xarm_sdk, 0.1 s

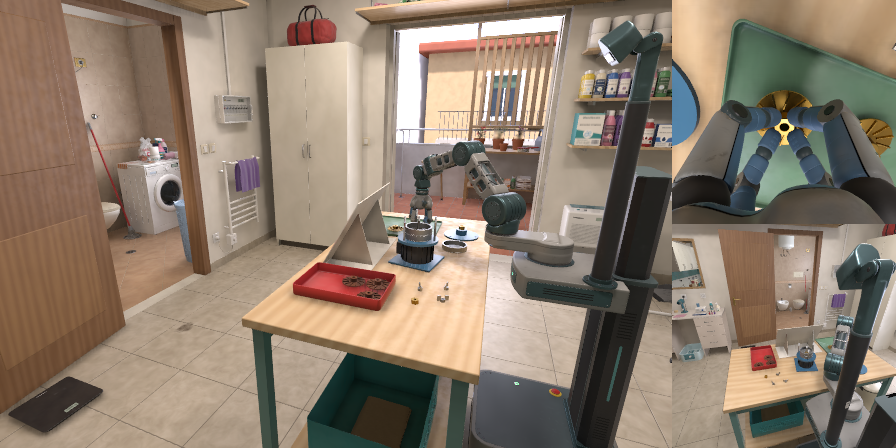R 570 -314 38, 0 0 -100, 89 -45 0, 17, tips 0 -18 157, 19 0 157, 0 19 157, -18 0 157. Base. Camera 291 1434 585, 36 -88 -29, -93 -38 -1
arm.set_servo_cartesian([569.7, -313.6, 38.3, -179.7, -0.1, 63.3])
arm.set_gripper_position(91)
arm.move_thumb(0.0, -17.6, 157.2)
arm.move_index(18.6, 0.0, 157.1)
arm.move_middle(0.0, 18.7, 157.4)
arm.move_ring(-18.0, 0.0, 157.2)
base.move(0.0, 0.0, 0.0)

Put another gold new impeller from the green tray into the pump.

arm.set_servo_cartesian([570.0, -308.5, 77.2, -179.9, -0.1, 63.3])
arm.set_gripper_position(15)
arm.move_thumb(0.0, -10.0, 153.7)
arm.move_index(7.2, 0.0, 151.5)
arm.move_middle(0.0, 6.2, 151.6)
arm.move_ring(-6.6, 0.0, 151.7)
base.move(-0.1, 0.0, 0.0)
